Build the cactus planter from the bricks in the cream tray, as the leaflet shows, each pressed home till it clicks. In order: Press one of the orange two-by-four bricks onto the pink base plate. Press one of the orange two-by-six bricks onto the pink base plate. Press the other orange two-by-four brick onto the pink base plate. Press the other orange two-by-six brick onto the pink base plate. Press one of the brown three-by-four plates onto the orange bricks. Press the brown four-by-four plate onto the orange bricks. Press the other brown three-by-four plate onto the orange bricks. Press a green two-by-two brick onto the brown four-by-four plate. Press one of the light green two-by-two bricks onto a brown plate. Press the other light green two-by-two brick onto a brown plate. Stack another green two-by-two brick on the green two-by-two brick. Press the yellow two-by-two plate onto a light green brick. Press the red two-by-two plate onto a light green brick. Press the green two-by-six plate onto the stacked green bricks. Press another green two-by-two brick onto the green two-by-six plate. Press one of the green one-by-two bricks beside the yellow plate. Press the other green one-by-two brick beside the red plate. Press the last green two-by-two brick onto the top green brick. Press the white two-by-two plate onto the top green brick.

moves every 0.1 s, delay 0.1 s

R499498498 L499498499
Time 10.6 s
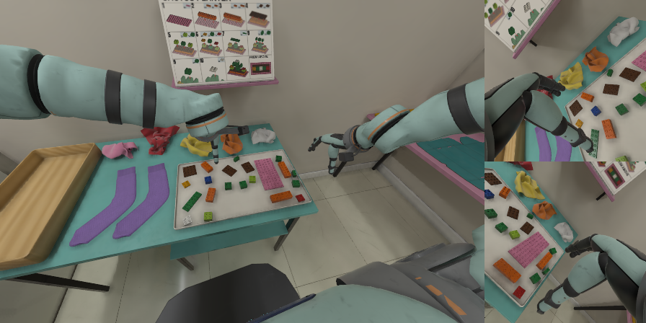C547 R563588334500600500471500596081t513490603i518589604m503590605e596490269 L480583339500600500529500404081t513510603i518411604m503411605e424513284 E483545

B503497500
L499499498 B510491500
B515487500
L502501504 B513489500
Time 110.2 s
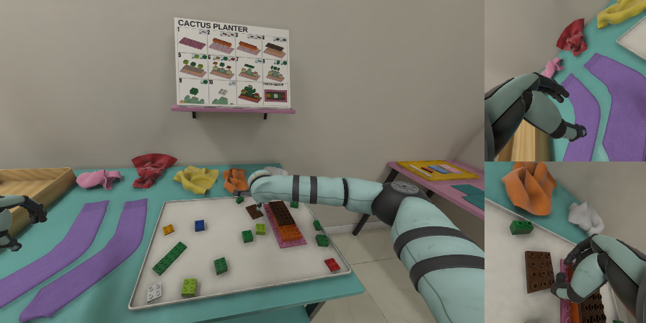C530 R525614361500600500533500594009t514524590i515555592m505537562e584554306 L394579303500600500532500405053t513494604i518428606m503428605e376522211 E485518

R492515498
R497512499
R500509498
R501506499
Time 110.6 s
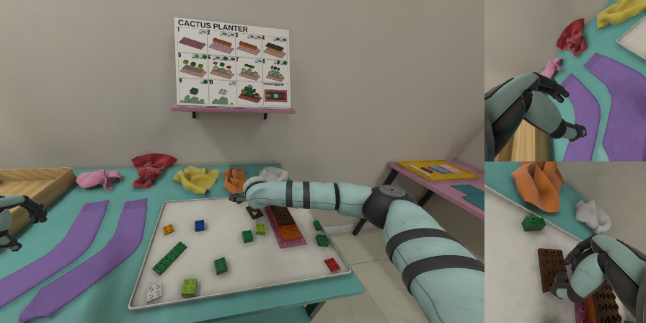C530 R522620360500600500533500594009t514524590i515554592m505537562e581558307 L394579303500600500532500405053t513494604i518428606m503428605e376522211 E485518

R501505499
R501504499
R501503499
hold
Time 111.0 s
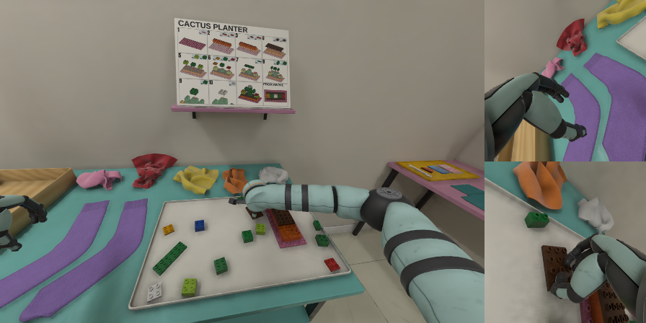C530 R522622361500600500533500594008t514525590i515554591m505537562e580559308 L394579303500600500532500405053t513494604i518428606m503428605e376522211 E485518

Rt500500501
R501503499i499501501
hold
Rt500504501i500496501
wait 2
Ri500496501
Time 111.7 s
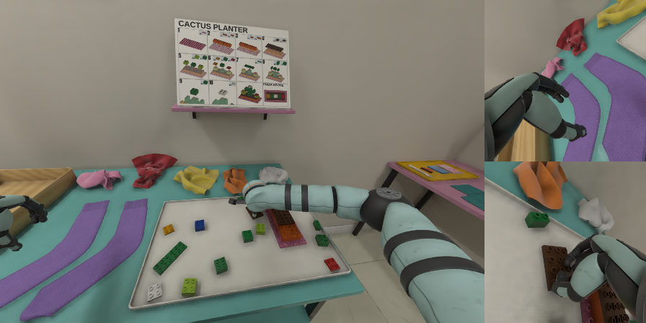C530 R522623361500600500533500594003t514528590i515551591m505537562e580559308 L394579303500600500532500405053t513494604i518428606m503428605e376522212 E485518

Rt500501501i500496501
Rt500502500i500496500
Rt500503500i500501500
Rt500504500i500501500
Rt501501499i501498499
Rt501502498i501495498m500500498
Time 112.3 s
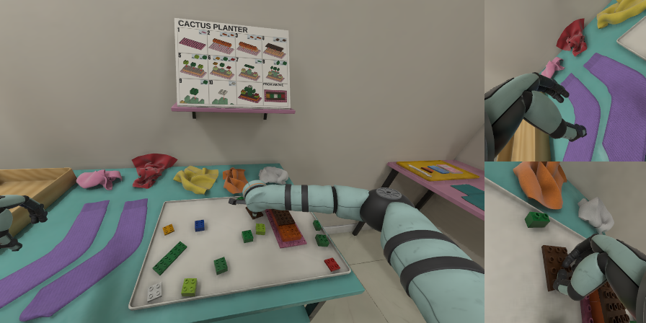C530 R522623361500600500533500594000t514531590i515548591m505537562e580559308 L394579303500600500532500405053t513494604i518428606m503428605e376522212 E485518

Rm500500497
Ri500496499
R501501499i500496499m500500497
R501500499t501504498i501495498m500500497
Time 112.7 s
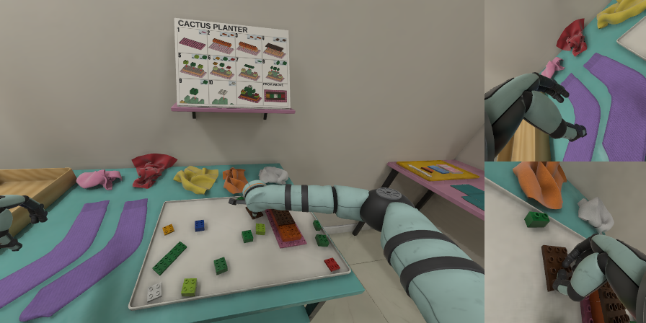C530 R522623361500600501533499594000t515530590i516547591m505537559e580559308 L394579303500600500532500405053t513494604i518428606m503428605e376522211 E485518

R501498498
R501495498t501506497m500500497
R501492499t501507497i501494497
R500490499m500500498
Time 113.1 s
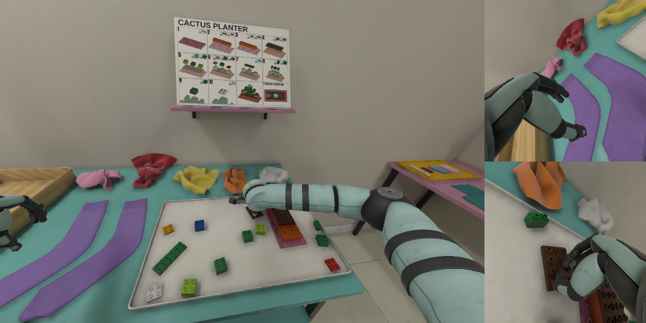C530 R522622360500600500533500594000t515530590i516547591m505537556e581559307 L394579303500600500532500405053t513494604i518428606m503428605e375522211 E485518

R501485498m500500498
R502479498500499500500i501493497
R506475495500493500500
R511473491500485500500t500507497m500501499
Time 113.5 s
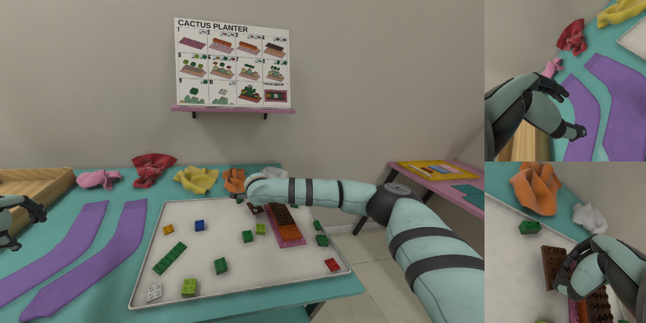C530 R522615360500600500531500595000t515530590i516547592m505537554e582555307 L394579303500600500532500405053t513494604i518428606m503428605e376522211 E485518

R518479486500477501500
R525490481500470501500
R528497479499465500500e546493472
R528499478499464500500e541490470
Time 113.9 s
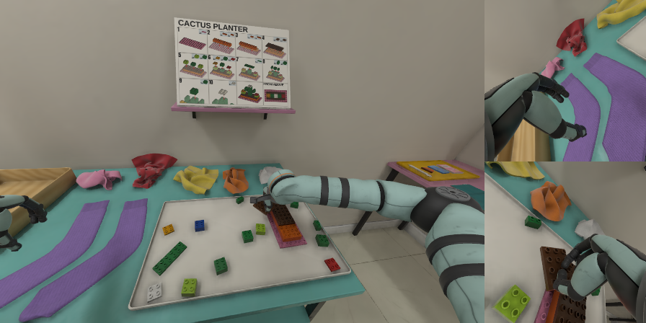C530 R531608353500600500494500600000t514530590i516547592m505538553e597551300 L394579303500600500532500405053t513494604i518428606m503428605e375522211 E485518

R528500478499464500500
R528500478499464500500
R527499479499465501500
R526499480499467501500
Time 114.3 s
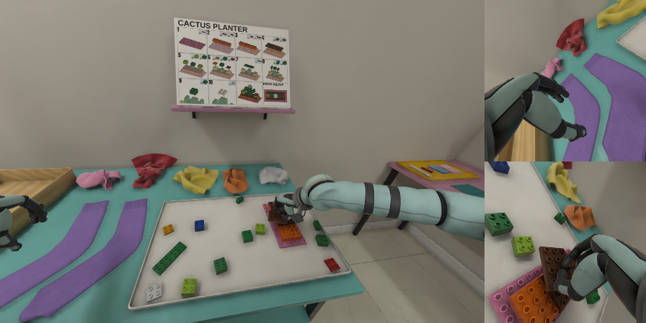C530 R542608344501600500443501582000t514530590i516547592m505538553e614546286 L394578303500600500532500405053t513494604i518428606m503428605e375522211 E485518

R520502484500474501500
R513506490500482501500
R507506495500490501500
R503503497
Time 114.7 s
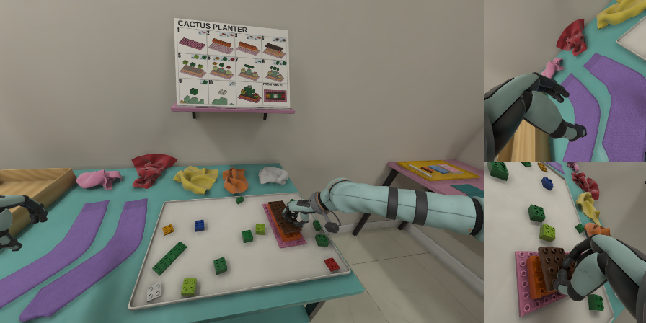C530 R550610339500600500419500558000t514530590i516547592m505538553e620544278 L394578303500600500532500405053t513494604i518428606m503428605e375522211 E485518

R501500498499500500500t501505498i500495497
Rt501502499i500497498
R500498499m500500501
R502500498498501504500
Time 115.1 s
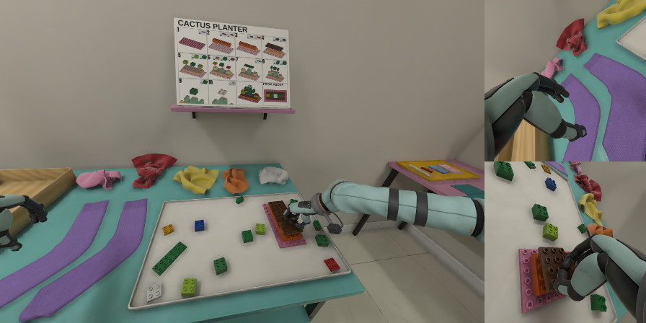C530 R550611338499600500418500557000t514530591i515547592m505538553e620544277 L394579303500600500532500405053t513494604i518428606m503428605e375522211 E485518

R504501496495503509500m500499502
R504502496496503508500t501504498i501496498
R502503498m500500501
R500503499
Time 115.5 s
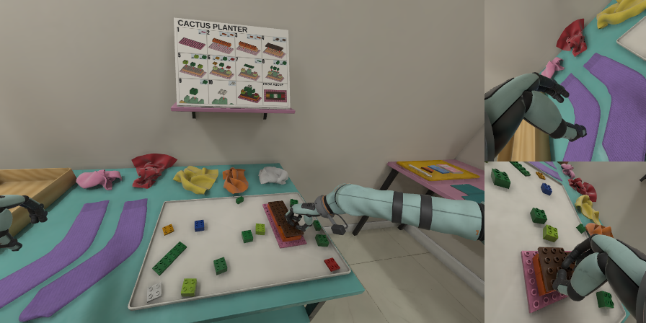C530 R551612337490599495420495560000t515530591i516546592m505537555e621544276 L394578303500600500532500405053t513494604i518428606m503428605e375522211 E485518

R500504499
R500503499
R500502499
hold
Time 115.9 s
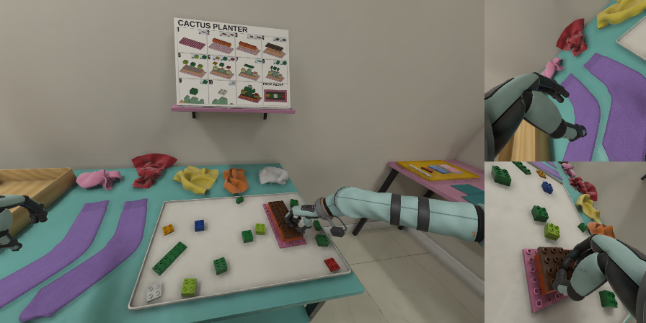C530 R551614337490599495420495560000t515530591i516546592m505537555e621545276 L394579303500600500532500405053t513494604i518428606m503428605e375522211 E485518

hold
R500499501499500500500
R500499503498499500500
R500498503
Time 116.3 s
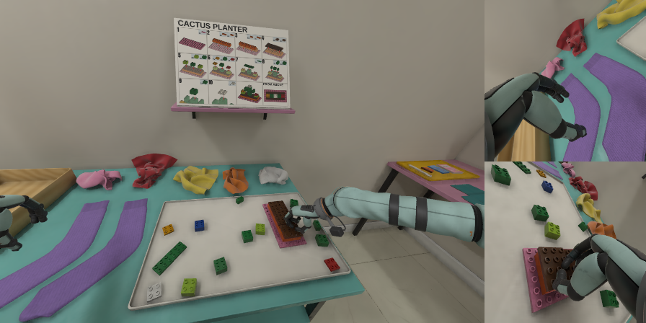C530 R551614338490599494420496560000t515530591i516546592m505537555e621546277 L394578303500600500532500405053t513494604i518428606m503428605e375522211 E485518

R499498503499499500500
R499499501
R500500499
hold
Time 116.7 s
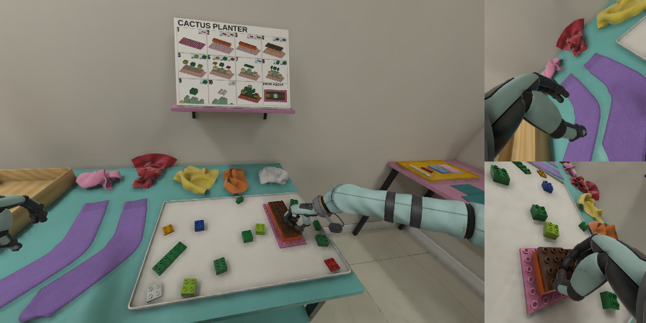C530 R551614339490599492419497559000t515530591i516546592m505537555e620547278 L394579303500600500532500405053t513494604i518428606m503428605e375522211 E485518

R501500499
hold
hold
Rm500500499
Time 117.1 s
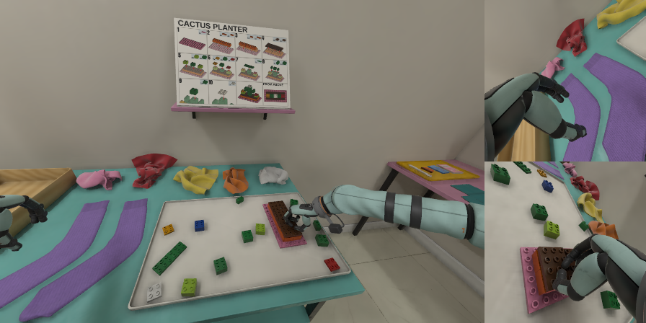C530 R551615339490599492419497559000t515530591i516546592m505537555e620547278 L394579303500600500532500405053t513494604i518428606m503428605e375522211 E485518

R500500500t500505498
hold
Ri501495497
R499500499t500506498i501494497m500500499
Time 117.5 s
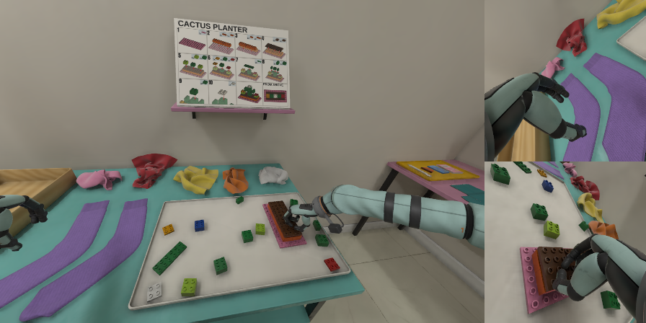C530 R551615339490599492419497559000t515530591i516546592m505537554e620547278 L394579303500600500532500405053t513494604i518428606m503428605e375522212 E485518

Rt500507497
Ri501493496
R500501498t500508497
R500502498
R500504499
R500507499
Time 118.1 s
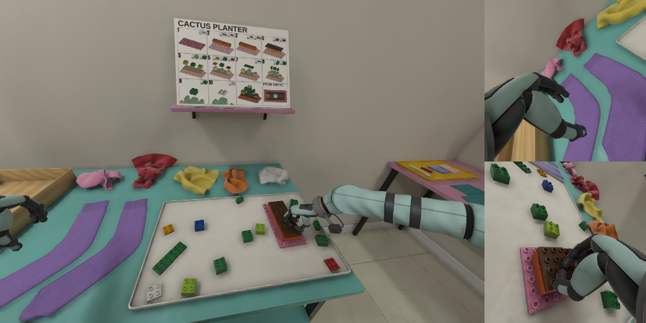C530 R551615339490599492419496559000t515530591i516546592m505537553e620547278 L394579303500600500532500405053t513494604i518428606m503428605e375522212 E485518

R500510499
R500510499
R500509499499500500500
hold
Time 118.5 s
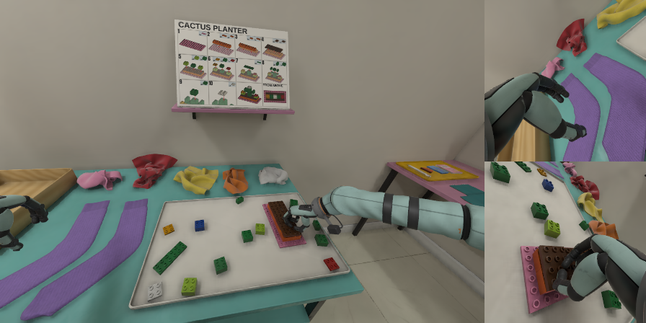C530 R551616340490599493419496559000t515530590i516547591m505537553e620548280 L394579303500600500532500405053t513494604i518428606m503428605e375522213 E485518

hold
R500503499t500504499i500496499
R500498499t500501500i500499500
R500495499t500499500i500501500
R500493498501500499500t500498500i500502500
R499492497505500495500t500497500i500503500
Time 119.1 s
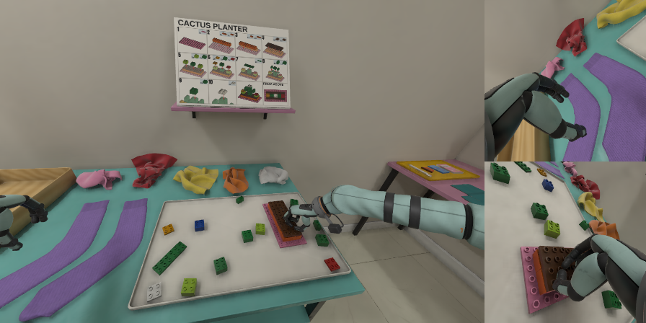C530 R551615339490599492419497559000t515529590i516546592m505537553e620547278 L394579303500600500532500405053t513494604i518428606m503428605e375522211 E485518

R497494496508500491500t500498500i499504500m500499503
R494497496506500493500i499504500m500499506
R494500496m500499507
R497503498
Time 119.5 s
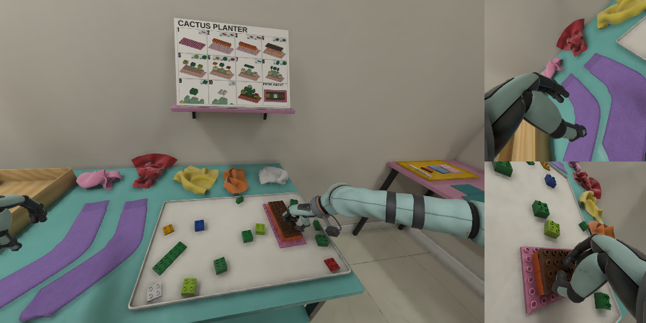C530 R550614338499600500419500559004t515527590i515550591m505536556e620545278 L394578303500600500532500405053t513494604i518428606m503428605e375522212 E485518

R499506499m500500502
R500507499m500500502
R500508498
R501511498
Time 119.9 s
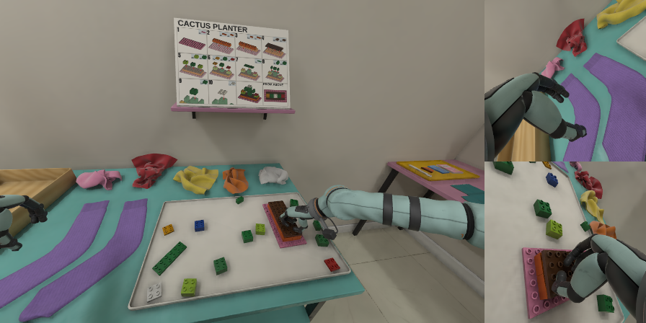C530 R549615338499600500419499559004t514527590i515552591m505536560e620546279 L394578303500600500532500405053t513494604i518428606m503428605e375522211 E485518

R501514498i500501501m500501501e497504505
R501515498t501503500i501497500m500501500
R501515499t501507498i501493498m500500498
Rt502511497i502489497m500500497
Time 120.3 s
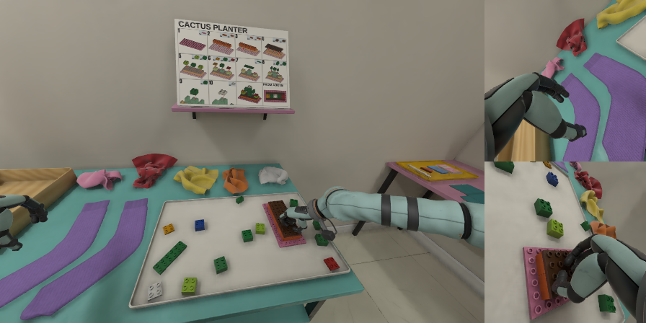C530 R549616339499600501419498559004t514527588i515552589m505536562e619546280 L394578303500600500532500405053t513494604i518428606m503428605e375522213 E485518

R502514498t501507500i501494500
Rm500500497
Rt501502502i500498503
R503510497t500500503i499499504m500500497
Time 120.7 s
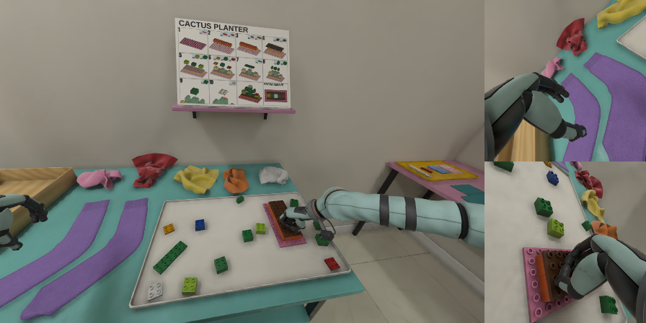C530 R549617339499600501419499559000t515535585i517546585m505536559e619546281 L394579303500600500532500405053t513494604i518428606m503428605e376522212 E485518

R503504497t500497504i499501505
R503498497t500495504i499502505m500500497
R503495498t500494503i499503504
R503493498i499503503m500501499
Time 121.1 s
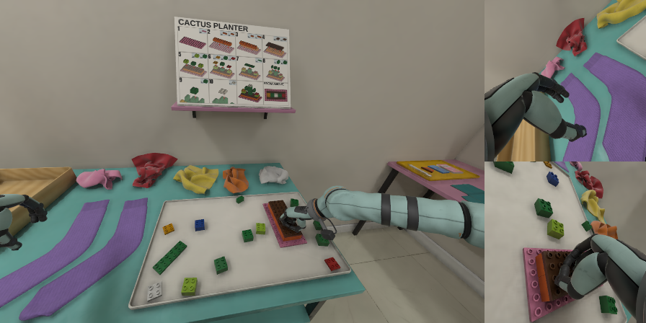C530 R549616338499600500419499559000t515535587i516546588m505536555e620545279 L394578303500600500532500405053t513494604i518428606m503428605e376522212 E485518

R501486498t499495502i499505502m500500506
R499481499t499496502m500500506
R498485500
hold
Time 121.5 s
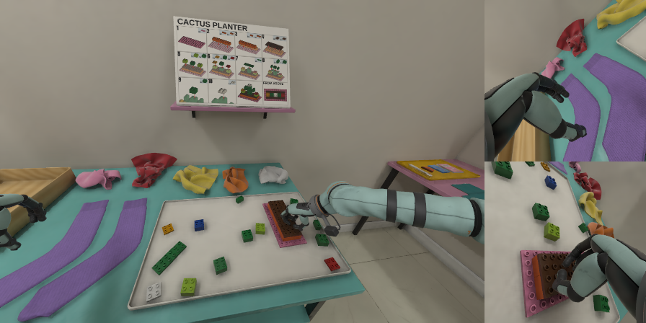C530 R549611337500600500419500559002t515529590i515551591m505536559e620543278 L394578303500600500532500405053t513494604i518428606m503428605e375522211 E485518

Rt500499500m500500502
R500499499t500501500i500499500
R500497499t500501500m500500502
R500495499
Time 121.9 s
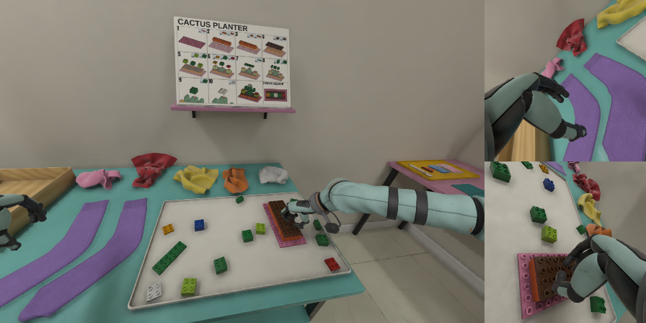C530 R549610337500600500419500559004t514527590i515552591m505536561e620543278 L394578303500600500532500405053t513494604i518428606m503428605e375522211 E485518

R500496499
hold
hold
R501499499t500499500i500500501
Rt500496505i499506507m499501506
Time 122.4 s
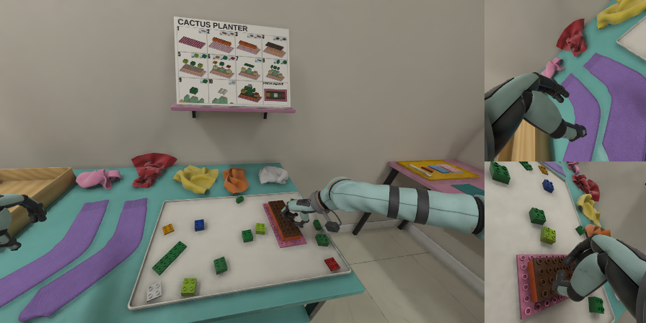C530 R548608338500600500419500559003t515528591i515551591m505536562e620543278 L394578303500600500532500405053t513494604i518428606m503428605e375522211 E485518

Rt500484512i498518513m499504521
Rt499471514i499530512m498524538
Rt500470509i503528506m497544536
Rt499476502m497545523 L500498499
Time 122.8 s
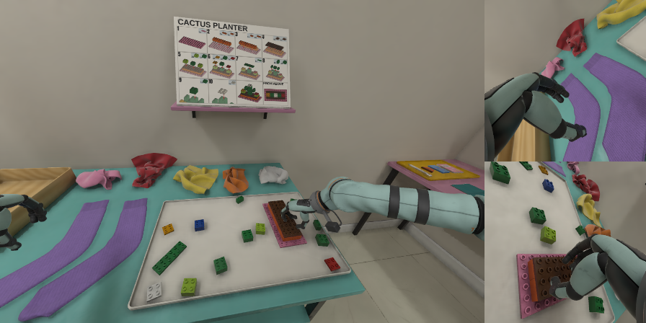C530 R549608338500600500419500559027t515514602i513568604m504540583e620543278 L394578303500600500532500405053t513494604i518428606m503428605e375522211 E485518

Rt499486498i504510499m501531508
Rm501517500
Rt499497499
R501498501t499505501i500494501m501497499
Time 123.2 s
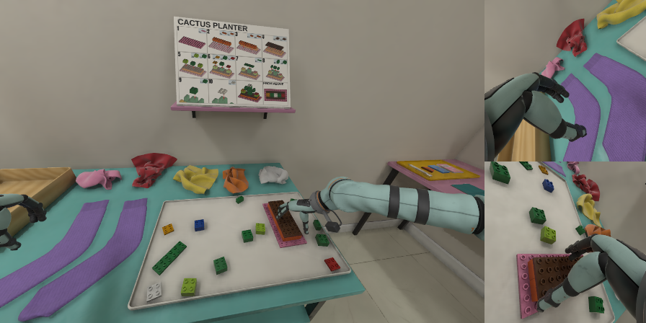C530 R549608338500600500419500559081t513490604i517588604m503585606e620543278 L394578303500600500532500405053t513494604i518428606m503428605e375522211 E485518

R503497507500498500500t499511501i500489501m500489500
R506497517500494499500t500512501i500490500m500488500
R511498531500491499500t500512500m500489500
R515499542500488500500t500504500i500495499m500495500
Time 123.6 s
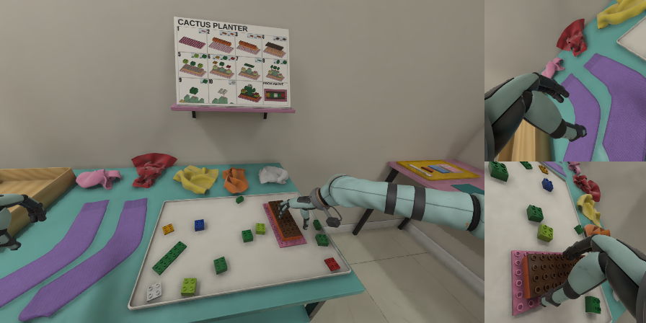C530 R550608342500600500417500555066t513499605i517577607m503579605e619544279 L394578303500600500532500405053t513494604i518428606m503428605e375522211 E485518

R518499548501486500500t500505500m500496500
R518498549501486500500t500506500i500496500
R518498547501486500500t500500499i501500500m500499500
R515498542501488500500t500504500i500497500m500498500
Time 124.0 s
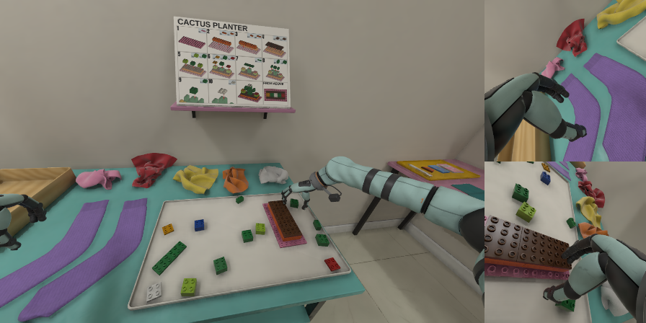C530 R557608362500600499407500537054t513506605i517572605m503573605e610552290 L394578303500600500532500405053t513494604i518428606m503428605e375522211 E485518

R511498530501491499500t500499500i501500500m500499500
R506499517501495499500
R503499506i500501500
hold
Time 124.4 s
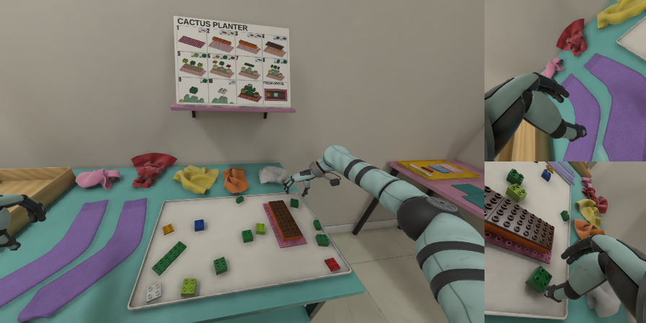C530 R563608375499600499403499524052t513507604i518571605m503572605e595558301 L394578302500600500532500405053t513494604i518428606m503428605e375522210 E485518

hold
hold
R501511494500500499500t500504500i500497500m500496500e502513497
R501523489501500499500t500505500i500495500m500495500e509519493
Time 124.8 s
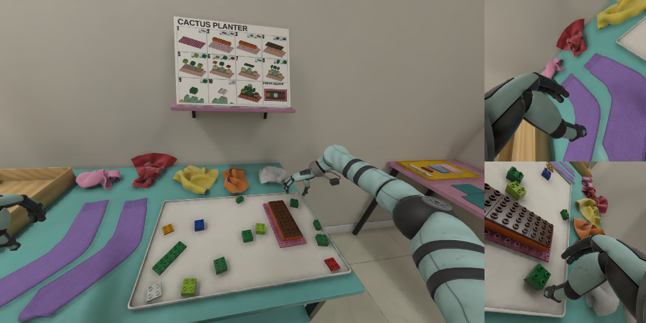C530 R563608376499600500403500524052t513507605i518572605m503572605e594558301 L394578303500600500532500405053t513494604i518428606m503428605e375522211 E485518

R502524491501500499500m500495500
R501517496t500505500i500495500m500495500
R500509498t500504500i500495500m500495500
Rt500504500i500495500m500495500
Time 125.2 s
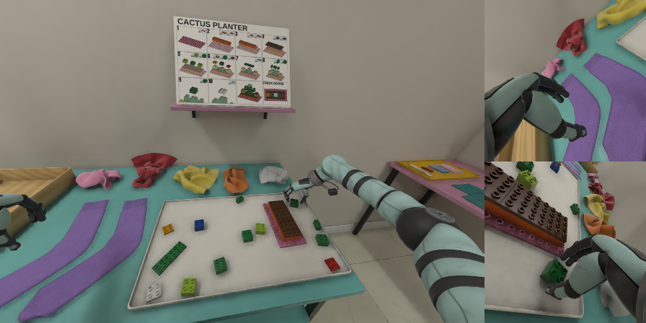C530 R563618373501600500403501524042t513512605i518567605m503566605e597565299 L394578303500600500532500405053t513494604i518428606m503428605e375522211 E485518

Rt500504500i500495500m500495500
Rt500504500i500494500m500495500
Rt500504500i500494500m500495500
Rt500504500i500494500m500495500
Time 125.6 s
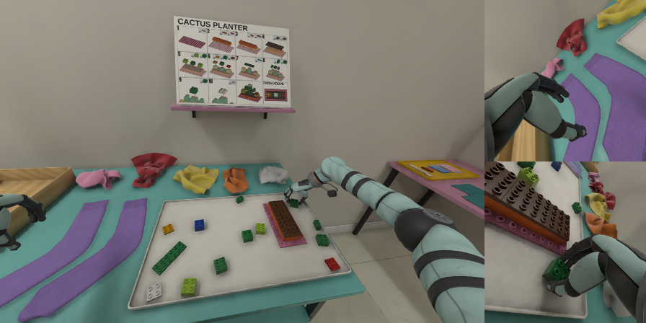C530 R563619373501600500403501524032t513516605i518561606m503560605e597565299 L394578303500600500532500405053t513494604i518428606m503428605e375522211 E485518

Rt500501500i500499500m500499500
Rt500510498i500494498m500498499
R500496499t501519495i500489496m500495497
R500494499t502526492i499484495m500492497
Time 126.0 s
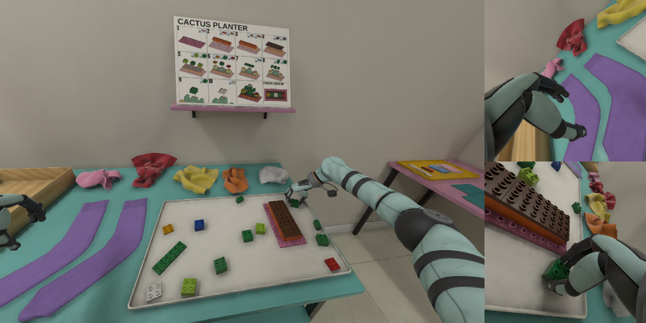C530 R563618373501600500403501524028t513517605i518557605m503558605e597565299 L394578303500600500532500405053t513494604i518428606m503428605e375522211 E485518

R500491498
R498488496500499500500i499484495m501491497
R493481489500495500500
R487475481500491500500
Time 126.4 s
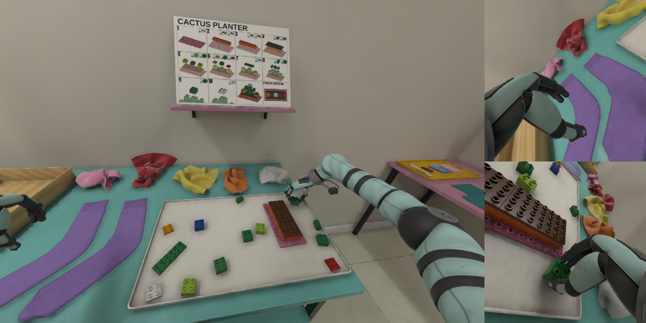C530 R562614372501600501402501522026t513519604i517557605m503558605e598564299 L394578303500600500532500405053t513494604i518428606m503428605e375522211 E485518

R480475471500486500500
R475479464500482500500
R474487463499481501500
R475495465499482501500
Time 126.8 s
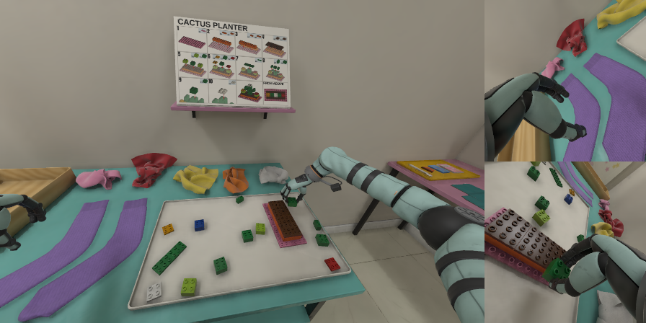C530 R553605360501600502400501500026t513519604i518557605m504558605e604559295 L394578303500600500532500405053t513494604i518428606m503428605e375522211 E485518

R481502474499486500500
R488505483499491500500
R494504490499495501500
hold
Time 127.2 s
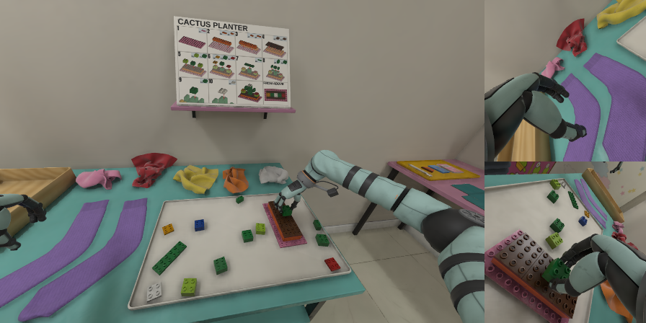C530 R546607351501600501402501482026t513519604i518557605m504558605e605559294 L394578303500600500532500405053t513494604i518428606m503428605e375522211 E485518

hold
hold
R499502500499500500500
R499505500
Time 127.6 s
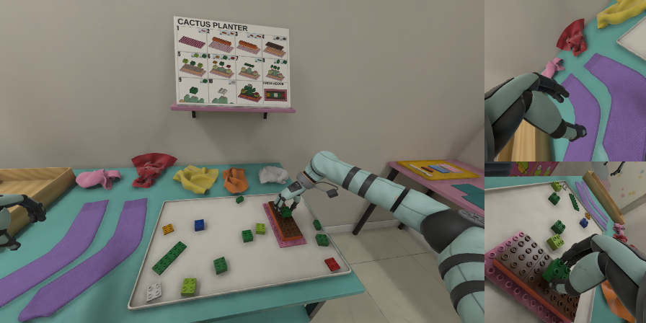C530 R546607350500600501402500481026t513519604i518557605m504558605e605560294 L394578303500600500532500405053t513494604i518428606m503428605e375522211 E485518

R499505499499500500500
R500503499
R501502499
hold
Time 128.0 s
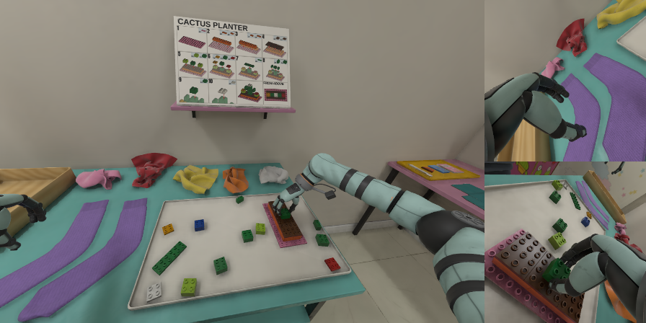C530 R546610350500600499402500481026t513519604i518557605m504558605e604561295 L394578303500600500532500405053t513494604i518428606m503428605e375522211 E485518

R501499499
R500499500
hold
R499500499
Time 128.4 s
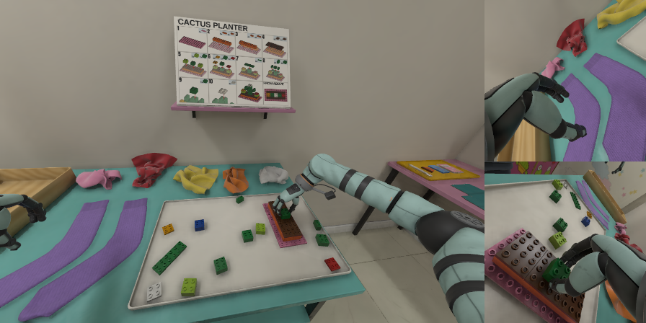C530 R546610351500600499402500481026t513519604i518557605m504558605e604562295 L394578303500600500532500405053t513494604i518428606m503428605e375522211 E485518

R499500498
hold
R500502498
R500503499t504524492
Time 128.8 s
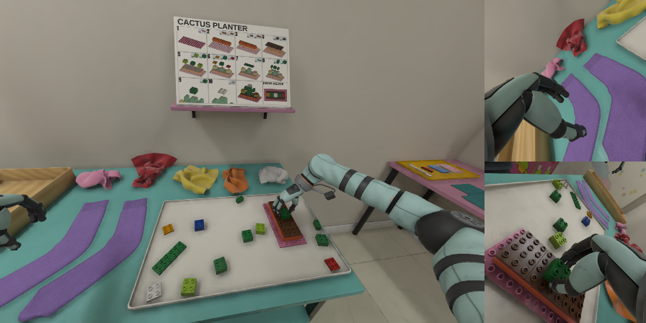C530 R545610351500600499402500481026t513519604i518557605m504557605e604562295 L394578303500600500532500405053t513494604i518428606m503428605e375522211 E485518

R500506499
R500508499
R501507499
hold
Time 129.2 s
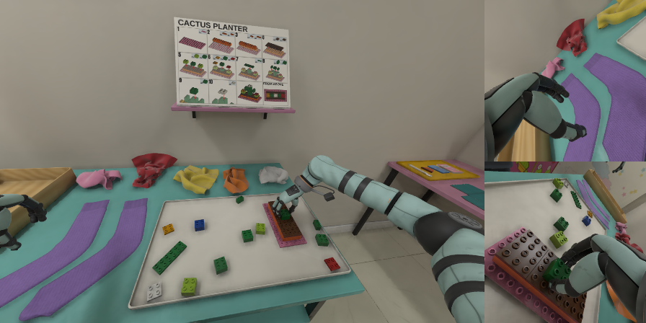C530 R546611351500600500402500481026t513518604i518556605m504557604e604563296 L394578303500600500532500405053t513494604i518428606m503428605e375522212 E485518

hold
R500501499t501513497i500492498m500496499e498498502
R500497499t500501500i500500501m500499500
R500495499t500499500i500501500m500501500
R500492499t500499500i500502500m500502500
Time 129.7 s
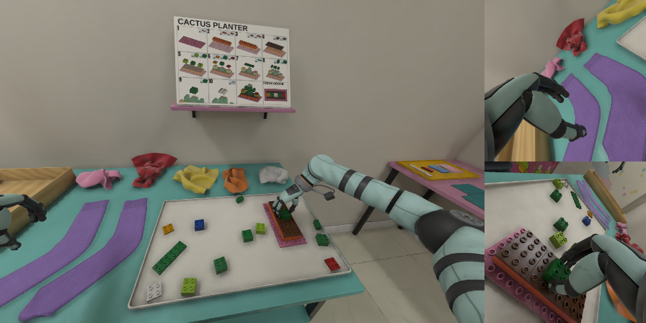C530 R545611351500600499402500481028t513517604i518558606m504558605e604561295 L394578303500600500532500405053t513494604i518428606m503428605e375522211 E485518

R500486498501501500500t500499500m500502500
R499482497502504500500t500498500i500503500m500503500
R496485496501511500500t500493500i500509500m500509500
R493490496500518500500t500491500i500512500m500512500
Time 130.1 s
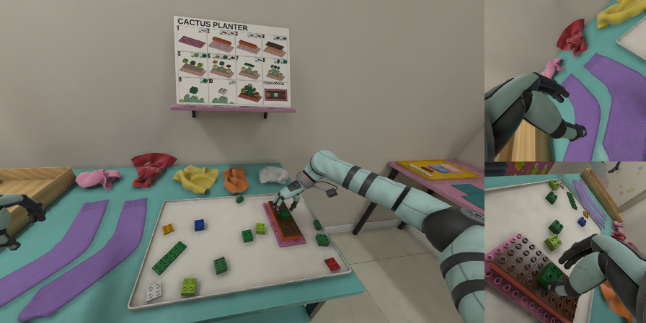C530 R545605350501600501401501486033t513515604i518560605m504560605e605559294 L394578302500600500532500405053t513494604i518428606m503428605e375522211 E485518

R490495495500526500500i500510500
R489498494500532500500i500506500
R489499493500534500500
R488498493501535500500
